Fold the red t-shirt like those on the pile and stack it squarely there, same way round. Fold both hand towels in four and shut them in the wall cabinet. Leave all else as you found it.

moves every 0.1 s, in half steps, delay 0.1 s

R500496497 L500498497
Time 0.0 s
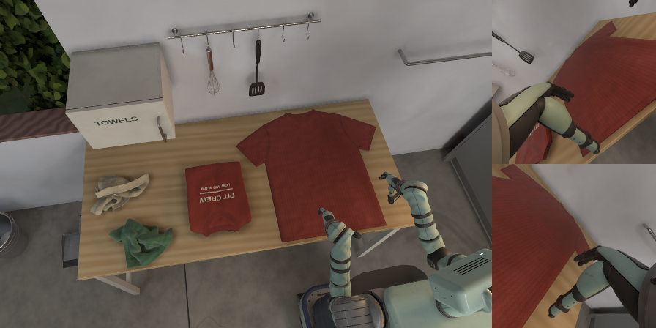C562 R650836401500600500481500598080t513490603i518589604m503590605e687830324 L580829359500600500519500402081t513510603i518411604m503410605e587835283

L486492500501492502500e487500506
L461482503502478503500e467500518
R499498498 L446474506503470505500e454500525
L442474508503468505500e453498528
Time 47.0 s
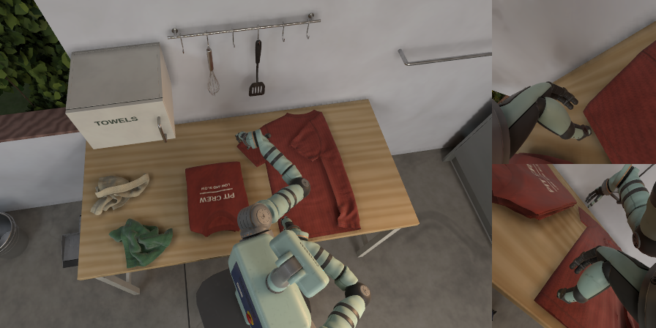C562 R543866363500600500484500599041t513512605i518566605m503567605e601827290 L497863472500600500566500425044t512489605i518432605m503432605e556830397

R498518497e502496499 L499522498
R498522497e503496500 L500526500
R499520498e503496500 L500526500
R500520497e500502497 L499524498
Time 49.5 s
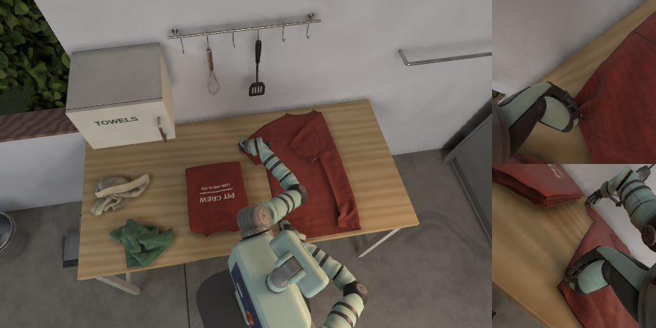C562 R542878365500600500484500599002t514536601i518549604m504551603e600827291 L499878471500600500566500425002t514464601i517451603m503448603e554838393

R498498501t499491503i500503502m499501502 L504498495t499508503i501497502m500500502
R497498502t499497501i500502501m500502501 Lt500501501i500499501m500499501
R498498504t501506498i500497499m500499500 L501500494t501488497i500506498m500503499
Rt502519493i499489496m500495498 L503500493t503476490i499515494m500507497
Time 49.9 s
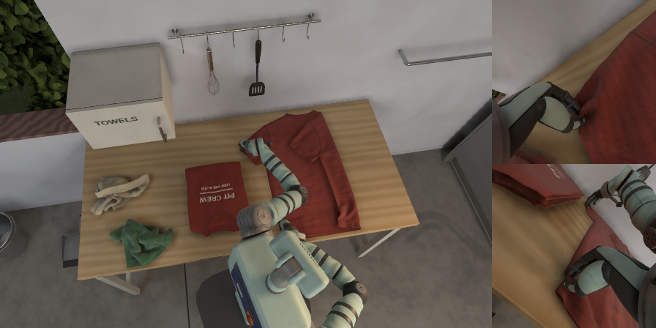C562 R542878366500600500484500599008t513530603i518550605m504552604e600827292 L499878471499600500566500425010t513470603i518448605m503447605e555837392

R498498501t504528486i499483492m500491496 L504500495t504470483i499520490m501511495
R497498502t504527484i499482491m500491496 L504498495t504475485
R498498504t504527484i500481491 L503498493i499518491
Rt505527484m501492497 L501498494m500507497
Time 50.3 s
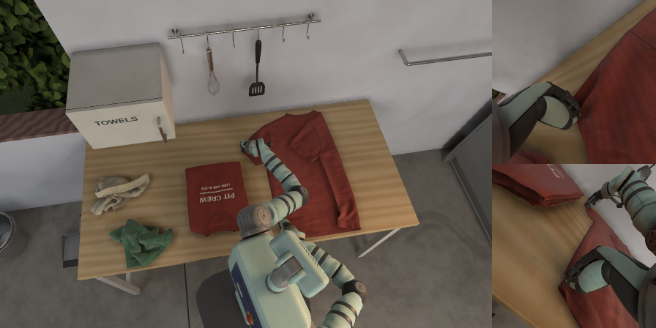C562 R542878367500600500484500599000t513536602i517548604m503549603e599827292 L500878470500600500566500425000t513459600i519452603m504452603e555838391

R498498501t505528483i500480490m501491496 L501498494
Lt505478486i499519491m500508497
Ri500479490 Li499519491
hold
Lt506477486i500520491
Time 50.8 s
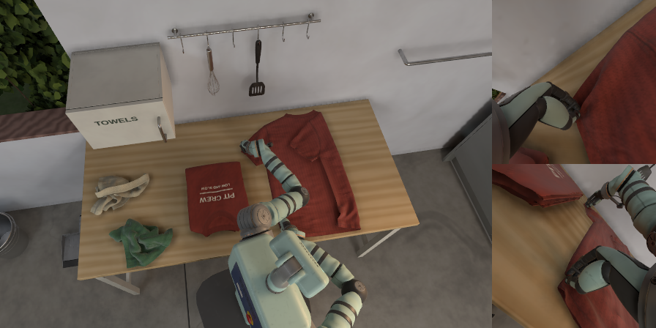C562 R542878368500600500484500599000t513536602i517548604m504548603e598827293 L500878469500600500566500425000t511459600i517452604m504452603e556838390

Rt504529482m500491496
hold
Lm500509497
Ri498479489 Li500520490
R499498498 Lt506476485m500509496
R502492499500500503500 L502482499500500503500i500521490
R504480499499500508500e514480500 L508458501499502508500
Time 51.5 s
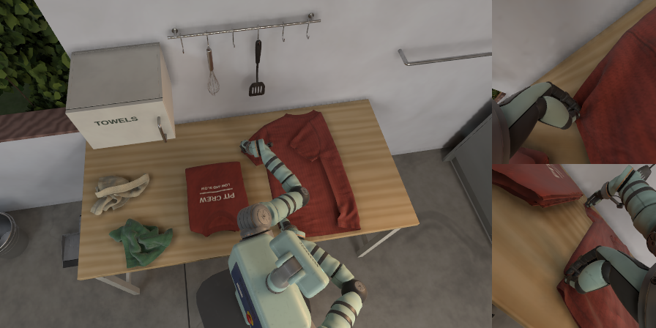C562 R542878368500600500484500599000t514536603i518548604m505547604e599827293 L500878469499600500566500425000t511459600i517452604m503453604e556837390

R507472500498500511500e520468501 L515442504498504511500
R509472499498500511500e519470499 L519440503498504511500t507477486m502510495
R510474500498500511500e517476496 L522444504499504513500
R510474500498500511500e515484494 L525448504499504513500t508477486m501512494
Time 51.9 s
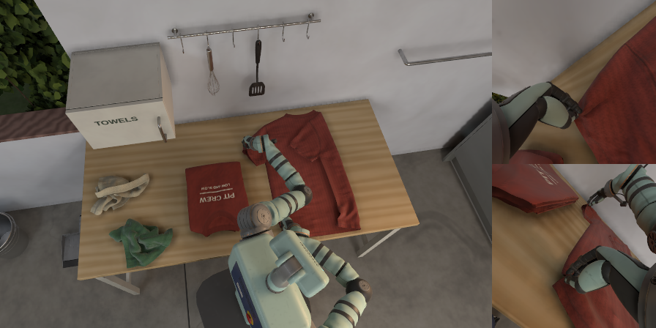C562 R543874368493600498484500599000t514536602i518548604m505546603e602822293 L503868470492600499564504423000t509457600i517457603m503451605e559834390

R513476501498500511500e515490490 L529450504496504512500
R516476501500500510500e515492490 L533452506496504512500m501514493
R516478501501500512500e514490488 L535456508499504513500i500516491
R517480500498500511500e514492488 L536460506498504511500
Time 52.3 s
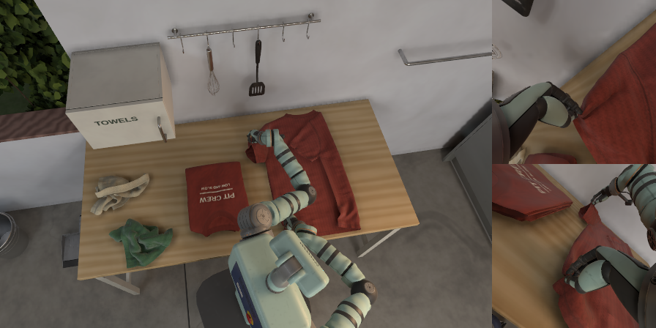C562 R546869369485599497484500599000t514536602i518548604m505546603e605819291 L510857472483598497561508421000t508456600i517459603m502450605e562830389

R517480500498500511500e512494489 L541462506496504512500
R517484500498500511500 L542466507496504512500i500507496
R518484502498500511500 L543470509498502511500i500504498m498517492
R518486502498500511500 L543474506498502511500
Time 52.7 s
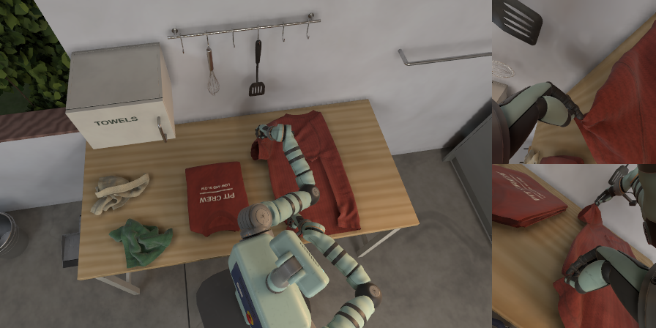C562 R550865369476597496484500599000t514536602i518548604m505546603e608817288 L518850474473596496557512419000t509454599i517468597m506447607e565826388

R520488501498500511500 L545476508496504512500
R520488501499500513500 L545480508496506512500
R521488502501500512500 L545484508498504511500
R523492501500500510500 L546488507498504511500
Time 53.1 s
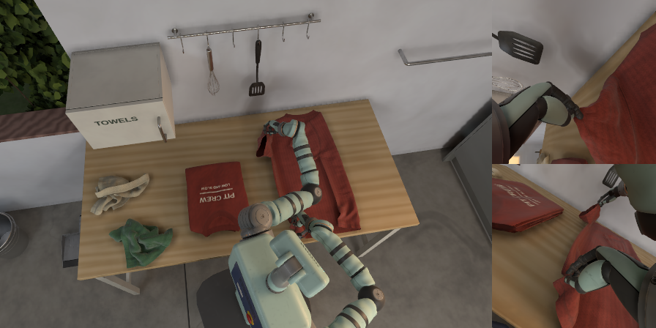C562 R554863370467594495484500599000t514536602i518548604m505546603e610817286 L528845476464593494554515417000t509452598i517468598m503447606e566824388

R520494501498500511500 L546492507496504512500
R520494501498500511500t503529482 L545494508496504512500
R521496502498500511500 L545498508497504509500
R521500502498500511500 L543502506497504509500
